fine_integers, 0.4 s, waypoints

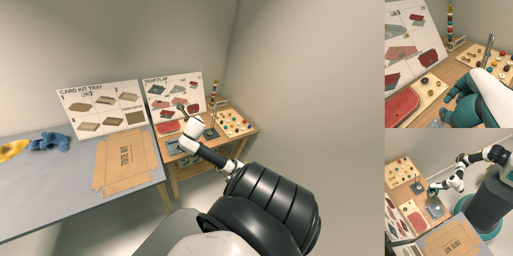R 422 -437 939, 60 0 -80, 1 -100 0, 3, tips 16 32 124, 16 57 125, 6 44 74, -10 40 65, -22 39 59. Base. Head -47 43. Camera 69 -65 1434, 46 -53 -71, -73 -68 3
42178,-43692,93946,-29794,-184,-9936,302,1550,3249,12390,1607,5728,12478,618,4374,7376,-1038,4029,6545,-2170,3901,5936,0,0,0,-8220,7516

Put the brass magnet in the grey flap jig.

43274,-45264,92666,-29845,-311,-9912,472,1440,3249,12474,1509,6085,12567,617,4344,7504,-1045,4033,6564,-2101,3866,6001,-2,-2,5,-8219,7516
